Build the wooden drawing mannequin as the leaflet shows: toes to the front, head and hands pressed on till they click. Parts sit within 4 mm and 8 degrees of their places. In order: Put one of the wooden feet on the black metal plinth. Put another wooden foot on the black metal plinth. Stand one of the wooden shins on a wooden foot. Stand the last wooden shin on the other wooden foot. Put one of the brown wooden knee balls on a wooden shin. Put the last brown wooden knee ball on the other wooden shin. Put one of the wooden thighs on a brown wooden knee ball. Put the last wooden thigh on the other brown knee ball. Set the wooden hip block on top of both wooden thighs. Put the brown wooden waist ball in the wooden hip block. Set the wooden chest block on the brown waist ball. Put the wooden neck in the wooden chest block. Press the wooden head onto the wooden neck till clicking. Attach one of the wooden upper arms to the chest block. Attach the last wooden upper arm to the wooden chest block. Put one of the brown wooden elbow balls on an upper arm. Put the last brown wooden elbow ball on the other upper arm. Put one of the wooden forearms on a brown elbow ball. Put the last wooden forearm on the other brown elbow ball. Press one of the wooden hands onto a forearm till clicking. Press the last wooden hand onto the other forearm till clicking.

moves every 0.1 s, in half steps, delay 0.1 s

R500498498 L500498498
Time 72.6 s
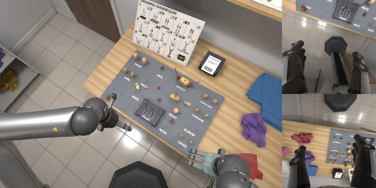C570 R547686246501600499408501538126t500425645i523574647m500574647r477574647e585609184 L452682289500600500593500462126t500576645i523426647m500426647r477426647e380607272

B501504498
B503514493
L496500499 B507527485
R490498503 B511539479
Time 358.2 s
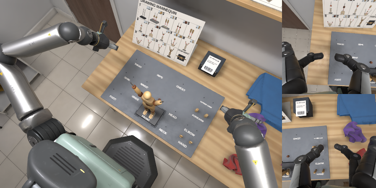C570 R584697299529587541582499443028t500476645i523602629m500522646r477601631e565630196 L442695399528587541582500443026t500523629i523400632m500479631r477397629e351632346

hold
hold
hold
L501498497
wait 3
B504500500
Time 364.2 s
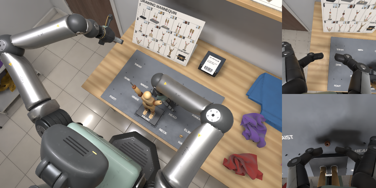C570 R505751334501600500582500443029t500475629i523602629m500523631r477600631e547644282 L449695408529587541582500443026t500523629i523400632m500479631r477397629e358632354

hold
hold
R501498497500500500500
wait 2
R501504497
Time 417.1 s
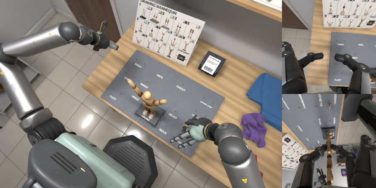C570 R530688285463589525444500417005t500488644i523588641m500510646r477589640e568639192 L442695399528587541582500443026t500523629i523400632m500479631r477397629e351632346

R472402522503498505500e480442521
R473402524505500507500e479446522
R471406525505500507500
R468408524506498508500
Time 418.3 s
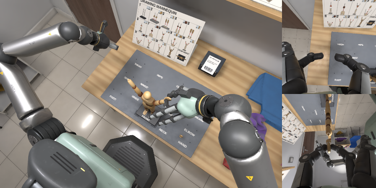C570 R510647303444575536445500416005t500488644i523588641m500510646r477589640e563624205 L442695399529587541582500443026t500523629i523400632m500479631r477397629e351632346

hold
hold
R499502496
R504506495497498499500
R505508494497496499500
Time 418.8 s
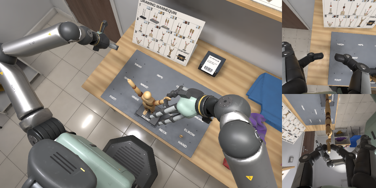C570 R510647303444574537445500416005t500488644i523588641m500510646r477589640e563625204 L442695399529587541582500443026t500523629i523400632m500479631r477397629e351632346

R504508495497496499500
R502510496
R501510497497498499500
R499510498
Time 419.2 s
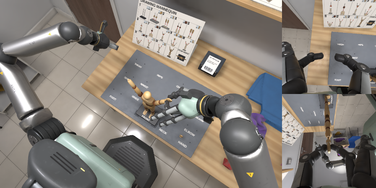C570 R511650302443575533447498415005t500488644i523588641m500510646r477589640e564625205 L442695399529587541582500443026t500523629i523400632m500479631r477397629e351632346

R497508499
R494508499
R494510499
R494510499
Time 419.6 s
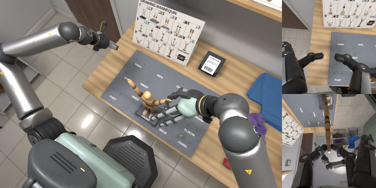C570 R510652302443576533448498415005t500488644i523588641m500510646r477589640e564626206 L442695399529587541582500443026t500523629i523400632m500479631r477397629e351632346

R497510499
R497508499
R499496498
R499496498
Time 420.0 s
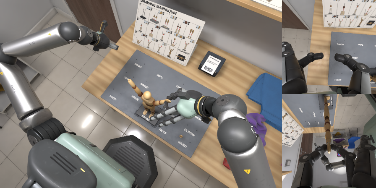C570 R510653302443576533448498415004t500488644i523588641m500510646r477589640e564626206 L442695399529587541582500443026t500523629i523400632m500479631r477397629e351632346

hold
hold
hold
hold
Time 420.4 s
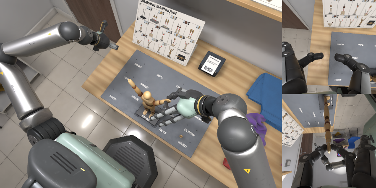C570 R510652302443576532448498415004t500488644i523588641m500510646r477589640e564626206 L442695399529587541582500443026t500523629i523400632m500479631r477397629e351632346

Rt500506498m500490496
Rt500501500m500499500
Rt500499500m500501500
hold
Rt500499499m500500499
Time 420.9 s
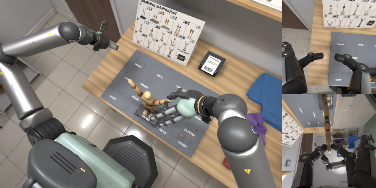C570 R510652302443576533448498415008t500486645i523588641m500512647r477589640e564626206 L442695399529587541582500443026t500523629i523400632m500479631r477397629e351632346

Rt500499500m500501500
Rt500495500i500501499m500505500r500501499
Rt500492500i500508494m500507500r500507495
Rt500494500i500511492r500510492
Ri500510492m500503500r500511491
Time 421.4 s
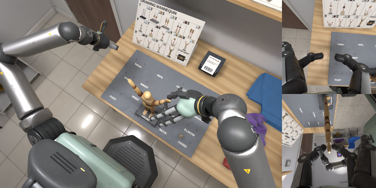C570 R510653302443576532448498415018t500482645i523591638m500517646r477592638e564626206 L442695399529587541582500443026t500523629i523400632m500479631r477397629e351632346

Ri500508493r500507494
Ri500505495r500508493
Ri500504496
Ri500503498r500504496
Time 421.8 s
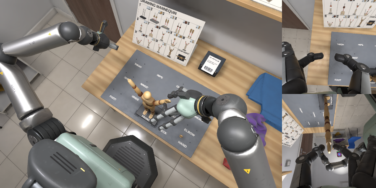C570 R510653302443576532448498415022t500479645i523600631m500519646r477599633e564626206 L442695399529587541582500443026t500523629i523400632m500479631r477397629e351632346

Ri500501499r500504496
Ri500501500
R504496495r500504496
R512492489
R526490482
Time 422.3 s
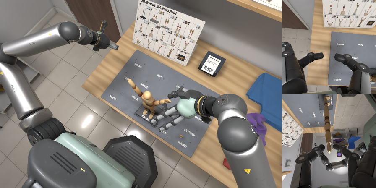C570 R511652302443576533448498415022t500479645i523603629m500519646r477599632e564626205 L442695399529587541582500443026t500523629i523400632m500479631r477397629e351632346

R541492472499500498500
R542518469498502497500
R530560472497502492500
R523592474495502489500
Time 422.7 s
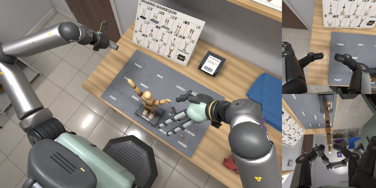C570 R519655297445577532447498415022t500479645i523603629m500519646r477599632e565629200 L442695399529587541582500443026t500523629i523400632m500479631r477397629e351632346

R519604475494502487500e511530480
R517604476492502488500e510530483
R516602474493502490500e510534483
R518604473495502489500e510536483
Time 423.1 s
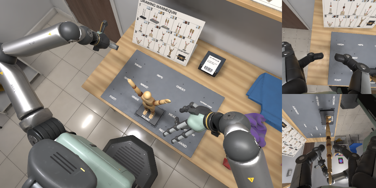C570 R523677292452583529446498416022t500479645i523603629m500519646r477599632e568636195 L442695399529587541582500443026t500523629i523400632m500479631r477397629e351632346

R519602475496500491500e508534487
R519604475496502491500e506534488
R519602475495502489500
R519604475495502489500
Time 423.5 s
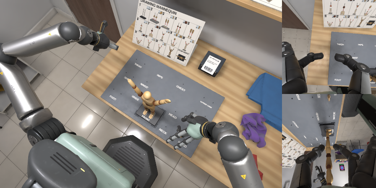C570 R528700286458587527445499416022t500479645i523603629m500519646r477599632e569644191 L442695399529587541582500443026t500523629i523400632m500479631r477397629e351632346

R517604476493502490500
R517604476493502490500
R517604476495502489500e506524501
R516600474495502489500
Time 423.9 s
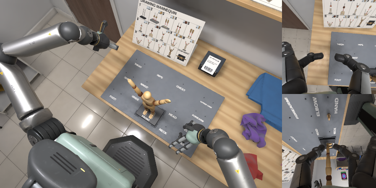C570 R532724281465591523445499417022t500479645i523603629m500519646r477599632e571651191 L442695399529587541582500443026t500523629i523400632m500479631r477397629e351632346

R516584477495502489500r500504496
R513564484496502491500
R508542490498502494500
R503522493
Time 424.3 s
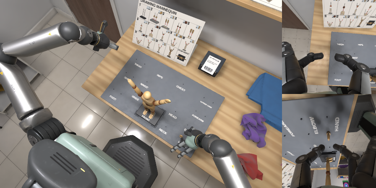C570 R535740277471593520444500417022t500479645i523603629m500519646r477599633e571655192 L442695399528587541582500443026t500523629i523400632m500479631r477397629e351632346

Rr500504496
R499500498
hold
hold
R497506502r500504496
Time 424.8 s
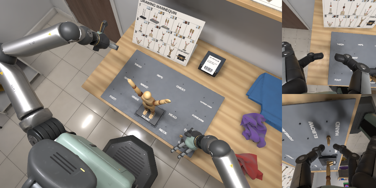C570 R536743277472594520443500418022t500479645i523603629m500519646r477598633e572656192 L442695399529587541582500443026t500523629i523400632m500479631r477397629e351632346

R492516506499500498500
R488526508
R487532506
R489530505r500504496
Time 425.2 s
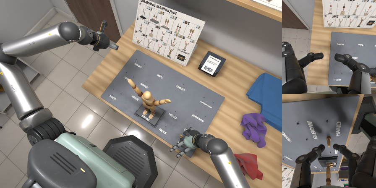C570 R534746278472594519443500418022t500479645i523603629m500519646r477598633e572656195 L442695399529587541582500443026t500523629i523400632m500479631r477397629e351632346

R492522503
R496512501
hold
Rr500504496
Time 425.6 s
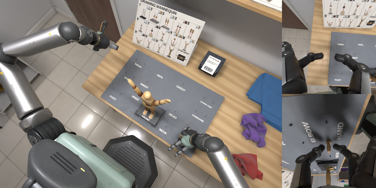C570 R533752279472594519443500418022t500479645i523603629m500519646r477598633e573658198 L442695399528587541582500443026t500523629i523400632m500479631r477397629e351632346

hold
Rt500501500m500499500r500505496
Rt500504500m500496500
hold
Rt500504500m500496500
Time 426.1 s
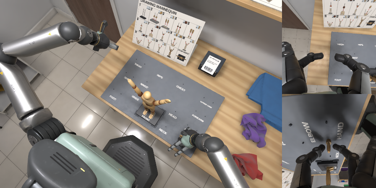C570 R533752279472594519443500418017t500482645i523603629m500516646r477601631e573658198 L442695399529587541582500443026t500523629i523400632m500479631r477397629e351632346

Rt500504500m500496500
Rt500504500m500496500
Rt500504500m500496500
Rt500504500m500496500
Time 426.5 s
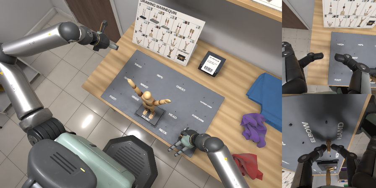C570 R533752279472594519443500418009t500486645i523603629m500512646r477602630e573658198 L442695399529587541582500443026t500523629i523400632m500479631r477397629e351632346

Rt500502500m500498500
Rt500503498i500499501m500493497
Rt500508496i500496503m500486493r500497502
Rt500511495i500494505m500481491r500494505
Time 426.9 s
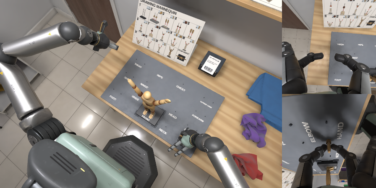C570 R533752279472594519443500418006t500487644i523602630m500510646r477601631e573658198 L442695399529587541582500443026t500523629i523400632m500479631r477397629e351632346

Ri500494505r500492507
Rt500511495i500494505r500494505
Ri500494505r500495503
Ri500493505
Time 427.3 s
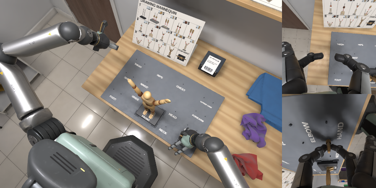C570 R533752279472594519443500418005t500487644i523595636m500510646r477591638e573658198 L442695399529587541582500443026t500523629i523400632m500479631r477397629e351632346

Ri500493505r500498501e498492508
Ri500496503r500501499e498480511
Ri500496502e497470514
Ri500499501e495464518
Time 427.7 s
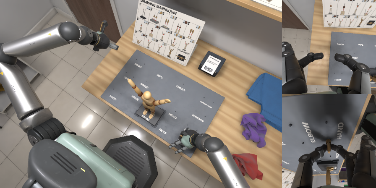C570 R533752279472594519443500418005t500487644i523588640m500510646r477584643e572654199 L442695399529587541582500443026t500523629i523400632m500479631r477397629e351632346

R500498500e495464518
Ri500498501e496464515
Ri500499500e494462519
R499494498e493466517
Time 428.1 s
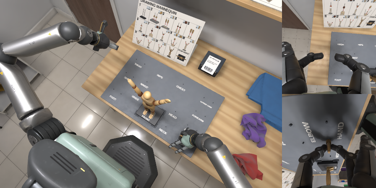C570 R533752279472594519443500418005t500487644i523586642m500510646r477584643e571646202 L442695399529587541582500443026t500523629i523400632m500479631r477397629e351632346

R499484498i500498501e497486502
R497466499i500495502e498496489
R492448498e494486487
R483428500497500499500
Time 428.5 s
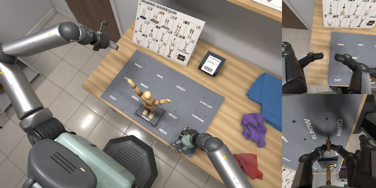C570 R532747279472594519443500418005t500487644i523583643m500510646r477584643e571644201 L442695399528587541582500443026t500523629i523400632m500479631r477397629e351632346

R470412502496500498500i500496502
R461406503497498495500
R459400504497498495500e478442508
R458400502497500495500e474438508
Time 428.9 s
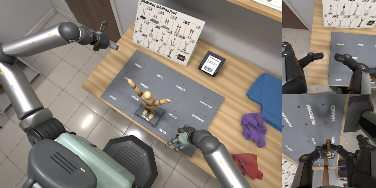C570 R525725280475595517444500417005t500487644i523578645m500510646r477584643e567633199 L442695399528587541582500443026t500523629i523400632m500479631r477397629e351632346

R458400502495500496500e472440509
R458398502495500496500e471440510
R459400504495498496500e468442510
R459400504497498495500e465444509
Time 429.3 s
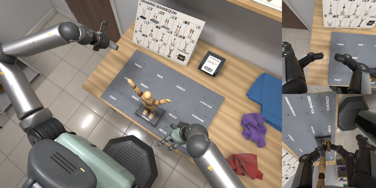C570 R516703281479597514443500418005t500487644i523578645m500510646r477584643e560619200 L442695399529587541582500443026t500523629i523400632m500479631r477397629e351632346

R460402501497500495500e463446506
R460400501497500495500e460446506
R458400502496498498500e457446508
R459400504496498498500e454448510
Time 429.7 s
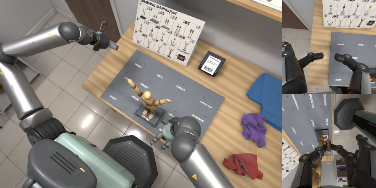C570 R508681281483598512444500417004t500488644i523578645m500510646r477584643e551608201 L442695399528587541582500443026t500523629i523400632m500479631r477397629e351632346

R460402506497500495500e450448512
R456406511497500495500e442446521
R451410524495498493500
R445424540494498495500
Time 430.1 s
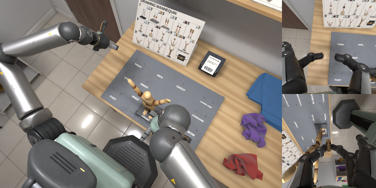C570 R499661285487599509444500417004t500488644i523578645m500510646r477584643e538596205 L442695399528587541582500443026t500523629i523400632m500479631r477397629e351632346

R442440560494500495500
R442458574494500492500
R442472581494500492500
R441480584494500492500
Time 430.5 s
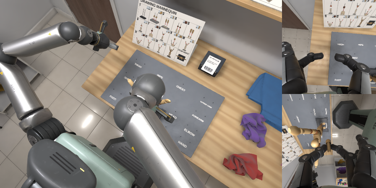C570 R486651300493600504444499417004t500488644i523578645m500510646r477584643e519586222 L442695399528587541582500443026t500523629i523400632m500479631r477397629e352632346

R443484586497500492500
R443484586497498492500
R444484585497498492500
R448486580497500492500
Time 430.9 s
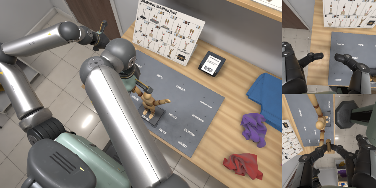C570 R473647320499600500444499417004t500488644i523578645m500510646r477584643e493585240 L442695399529587541582500443026t500523629i523400632m500479631r477397629e352632346

R455492568497500492500
R468500549498500494500e427526543
R489510522e479512519
R504514502e506504508
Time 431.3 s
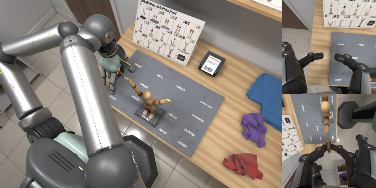C570 R466648331504600497444500417004t500488644i523578645m500510646r477584643e476589249 L442695399529587541582500443026t500523629i523400632m500479631r477397629e352632346

R505508494501500502500e511502505
Re502502503
hold
hold
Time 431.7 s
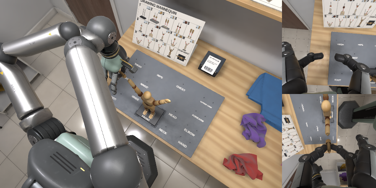C570 R466649331503600498444500417004t500488644i523578645m500510646r477584643e478589249 L442695399529587541582500443026t500523629i523400632m500479631r477397629e352632346

R503498498500500500500
R510500493498500501500
R512500492495502503500
R512502492494502502500
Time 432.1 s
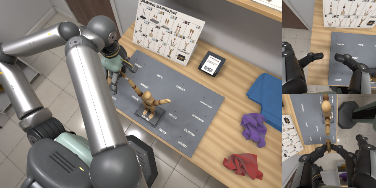C570 R467649331502600496444498417004t500488644i523578645m500510646r477584643e478589250 L442695399529587541582500443026t500523629i523400632m500479631r477397629e352632346

R510504493496500501500
R507504493496500501500
R507506493
R507508493
